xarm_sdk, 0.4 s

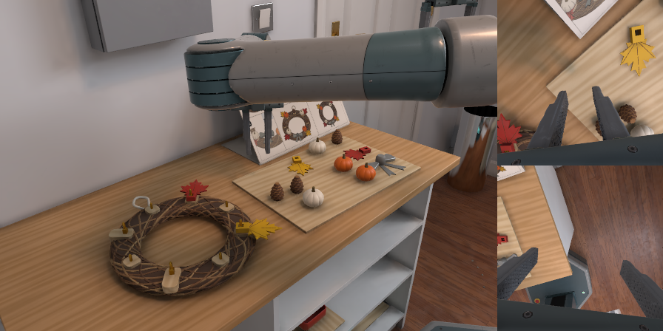R 512 -289 280, -1 0 -100, -34 -94 0, 128. L 620 307 100, 0 1 -100, -51 -86 -1, 38. Base. Camera -156 850 576, 73 -48 -49, -57 -82 -5
right.set_servo_cartesian([512.4, -288.8, 279.9, 179.7, 0.3, -19.9])
right.set_gripper_position(850)
left.set_servo_cartesian([619.6, 306.9, 100.1, -179.6, 0.0, -30.6])
left.set_gripper_position(255)
base.move(0.0, 0.0, 0.0)

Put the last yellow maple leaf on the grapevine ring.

right.set_servo_cartesian([512.4, -289.0, 280.2, 179.8, 0.3, -19.9])
left.set_servo_cartesian([627.9, 194.9, 96.3, -179.8, 0.1, -28.2])
base.move(0.0, -0.1, 0.0)
